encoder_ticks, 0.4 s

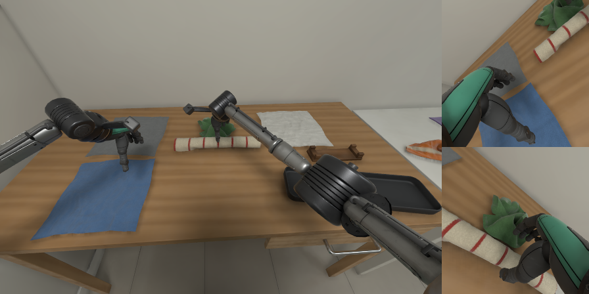R joints 63 0 -52 51 18 -64 41, 672 13 941, 6 0 -100, 100 4 6, 68, tips 15 4 124, 21 88 126, 4 88 125, -12 89 122, -27 91 108. L joints 39 64 -37 117 48 -73 42, 495 271 997, -1 1 -100, -100 0 1, 96, tips 16 13 123, 21 -106 124, 4 -107 125, -13 -107 122, -28 -104 102. Torso joints 323. Base. Head 0 40. Camera 108 0 1385, 73 0 -68, 0 -100 0
2766,2043,1454,2633,2248,1318,2516,68,15,4,124,21,88,126,4,88,125,-12,89,122,-27,91,108,2487,2777,1626,3379,2589,1218,2526,96,16,13,123,21,-106,124,4,-107,125,-13,-107,122,-28,-104,102,323,0,0,2048,2048,2505

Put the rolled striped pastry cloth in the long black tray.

2766,2037,1452,2622,2244,1326,2519,69,15,5,124,21,89,126,4,89,125,-12,89,122,-27,91,108,2487,2777,1626,3379,2589,1218,2526,96,15,13,123,21,-106,124,4,-107,125,-13,-107,122,-29,-105,102,323,0,0,2048,2048,2505
